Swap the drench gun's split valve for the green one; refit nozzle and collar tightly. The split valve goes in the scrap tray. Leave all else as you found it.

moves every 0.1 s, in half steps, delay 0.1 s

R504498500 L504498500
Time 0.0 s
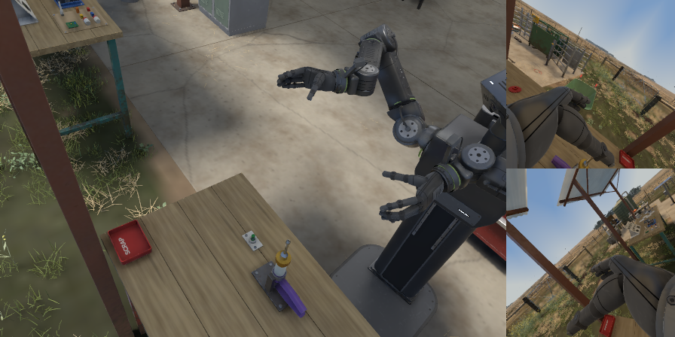C548 R539647457430509429429497570080t513490603i518589604m503590605r489590602l476588586e616655538 L584657381410534526525493597080t513510603i518411604m503410605r489410602l476412586e688645346

B501497500
B504489500
B509479500
B513468500
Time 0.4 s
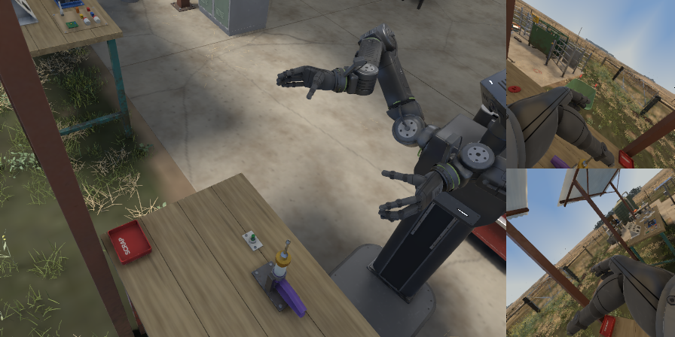C548 R538646457430509429429496570080t513490603i518589604m503590605r489590602l476588586e614655539 L583656382409534526525493597080t513510603i518411604m503410605r489410602l476412586e686645347

B517458500
B520450501
B522445501
B524441501
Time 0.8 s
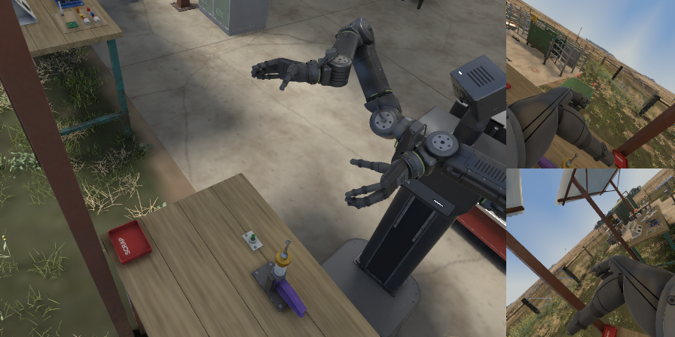C548 R519647466430509429429497570080t513490603i518589604m503590605r489590602l476588586e598655546 L564656390410534526525493597080t513510603i518411604m503410605r489410602l476412586e670645355

B524439500
B524439500
B523442500
B522446501
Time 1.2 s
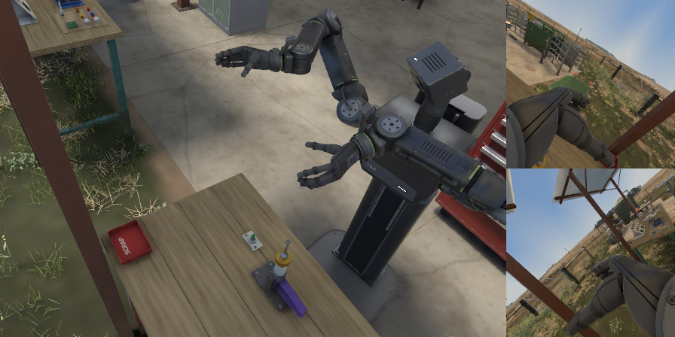C548 R494647478430509429429497570080t513490603i518589604m503590605r489590602l476588586e573655558 L539657402410534526525493597080t513510603i518411604m503410605r489410602l476412586e646645367

B519452500
B516460500
B512470500
B508481501
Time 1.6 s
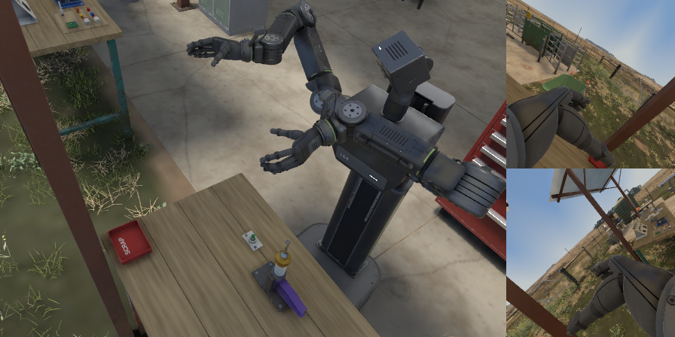C548 R475647487430509429429497570080t513490603i518589604m503590605r489590602l476588586e554655568 L520657411410534525525493597080t513510603i518411604m503410605r489410602l476412586e627645376

B503492500
hold
hold
hold
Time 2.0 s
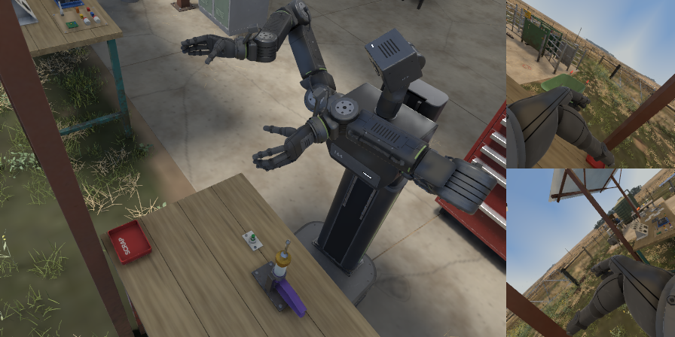C548 R473647488430509429429497570080t513490603i518589604m503590605r489590602l476588586e549655570 L518656412409534525525493597080t513510603i518411604m503410605r489410602l476412586e622645378

hold
hold
hold
hold
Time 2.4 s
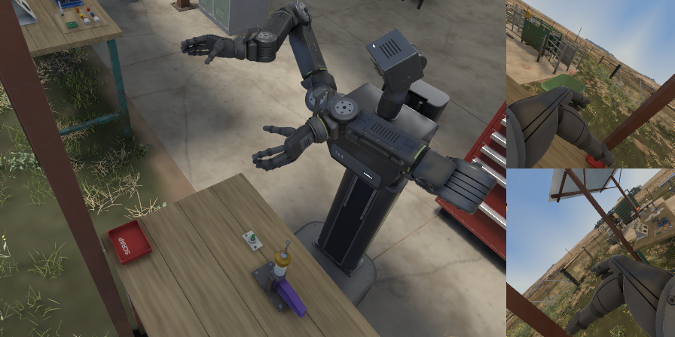C548 R472647488430509429429497570080t513490603i518589604m503590605r489590602l476588586e549655570 L517657413410534525525493597080t513510603i518411604m503410605r489410602l476412586e622645378

hold
R504500500 L504500500
R502508500e498510500 L502508500e498510500
R502514500e498516500 L502516500e498516500
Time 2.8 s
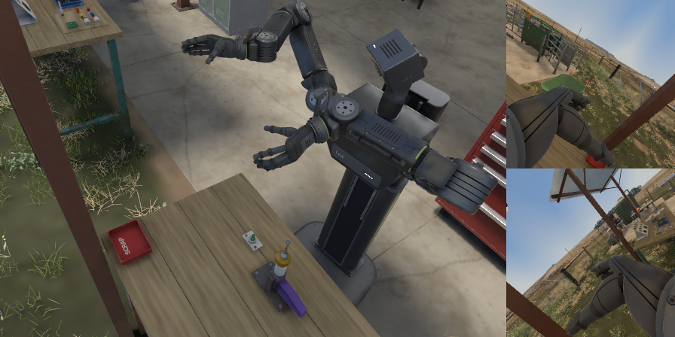C548 R472647488430509429429497570080t513490603i518589604m503590605r489590602l476588586e549655570 L518657413409534525525493597080t513510603i518411604m503410605r489410602l476412586e622645378

R502514500e500516500 L502514500e500516500
L504508500
hold
hold
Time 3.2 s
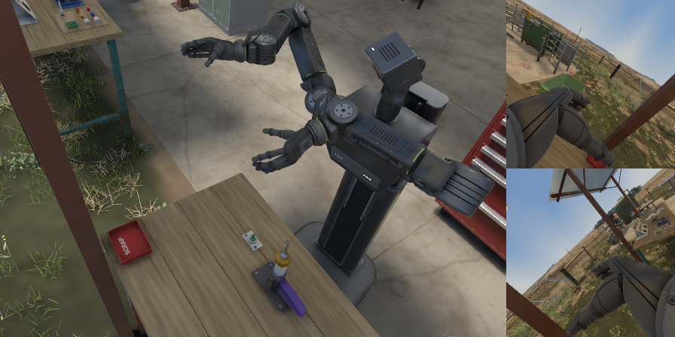C548 R472649488430509429429497570080t513490603i518589604m503590605r489590602l476588586e549657570 L518659413410534525525493597080t513510603i518411604m503410605r489410602l476412586e622647378

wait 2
R504498500 Lm500502500
Li498500500m500517498r500511501l500503502
Li496500500m500540486r500539494l501520506
Li496500500m501547466r501551474l505547495
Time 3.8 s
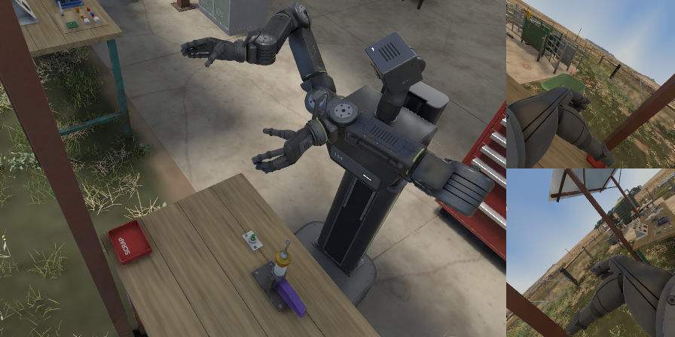C548 R472649488430509429429497570080t513490603i518589604m503590605r489590602l476588586e549657570 L518659413410534525525493597080t513510603i517411604m503422604r489417603l476414587e622647378

Li497500500m502533462r502540458l506551471
Lm502513472r502518461l504532461
Lm501503488r500504478l501509473
Lr501501492l500499487
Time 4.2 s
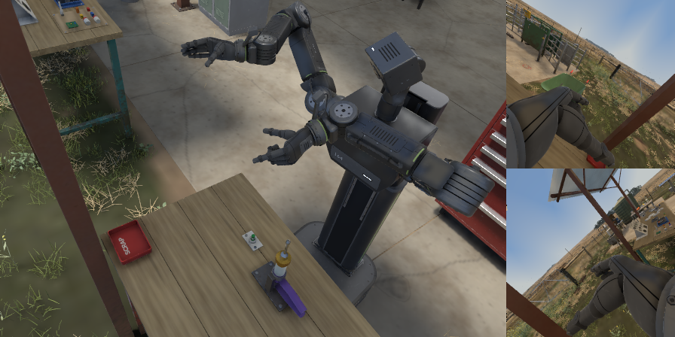C548 R472649488430509429429497570080t513490603i518589604m503590605r489590602l476588586e549657570 L518659413410534525525493597061t513511603i513411604m505463565r491466560l482469558e622647378

Lr500500498l500499496
Rm500498500 Ll500499497
Ri498500500m500483498r500489501l500497502
Ri496500500m500460486r500467495l501480506
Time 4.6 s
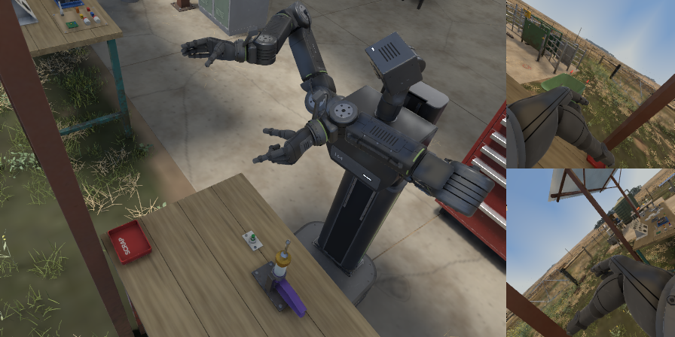C548 R472649488430509429429497570080t513490603i518589604m503588605r489590602l476588586e549657570 L518659413410534525525493597060t513511603i513411604m505464563r492466556l482467551e622647378

Ri496500500m501453466r501449473l505453495
Ri497500500m502467462r502457459l506449471
Rm502487472r502479460l504468461
Rm501497488r501495481l501491473
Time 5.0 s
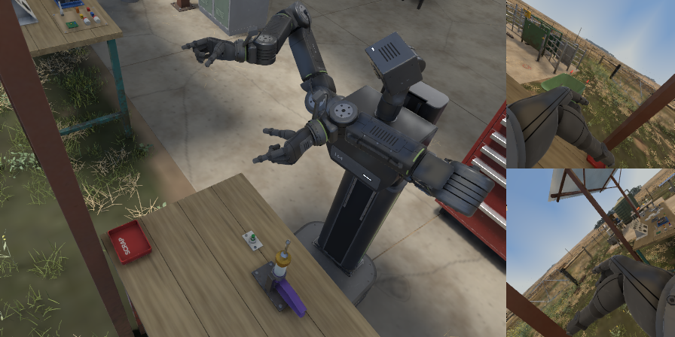C548 R472649488430509429429497570061t513490603i513589604m505538570r491535570l482534572e549657570 L518659413410534525525493597060t513511603i513411604m505464563r491466556l482467550e622647378

Rl500501487
Rr500500498l500501496
R502500502r500501497l500501497
R496510506498500496500
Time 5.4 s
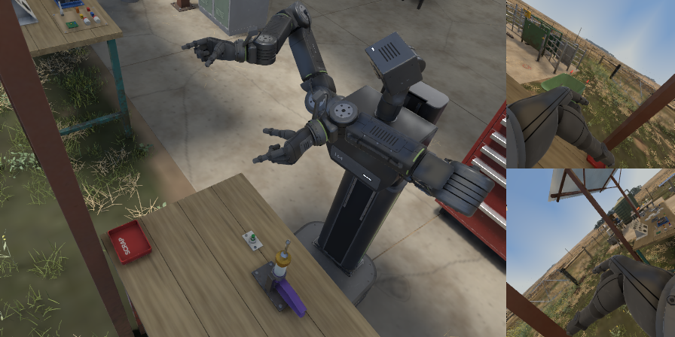C548 R472649488430509429429497570060t513489603i513589604m505536563r492533558l482533551e549657570 L518659413410534525525493597060t513511603i513411604m505464563r491466556l482467550e622647378

R486526510496498490500e480530510
R474548512492496482500e464554514
R462574508490492474500e446580517
R456602495488486468500e432600511
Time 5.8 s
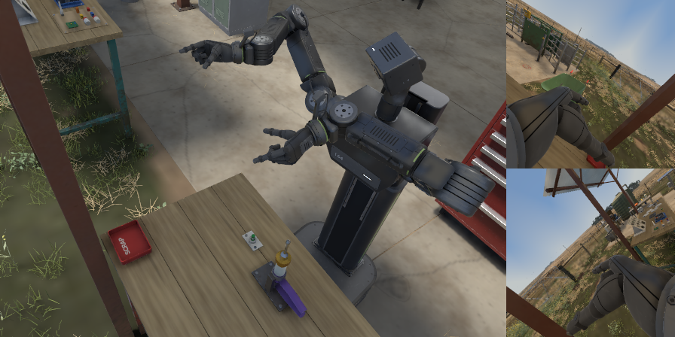C548 R469654490432511428428503569060t513489603i513589604m505536563r492534556l482533550e547661571 L518659413410534525525493597060t513511603i513411604m505464563r491466556l482467550e622647378

R456624467488478462500e414620499
R465642428491468458500e398630477
R484652378495456456500e381636450
R512652328503444460500e373628418
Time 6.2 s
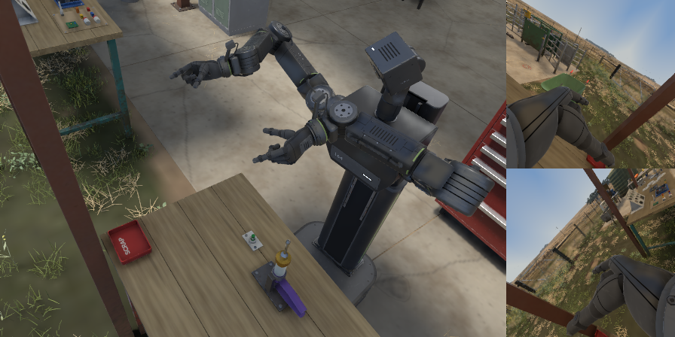C548 R463673485444518420423522559060t513489603i513589604m505536563r492534556l482533550e535677572 L518659413410534525525493597060t513511603i513411604m505464563r491466556l482467550e622647378

R551644281512430466500e369614384 Le500500500
R593626247520420476500e370592352
R639604228528410488500e380560324 Le498496500
R681586228536404502500e395522301 Le498500500
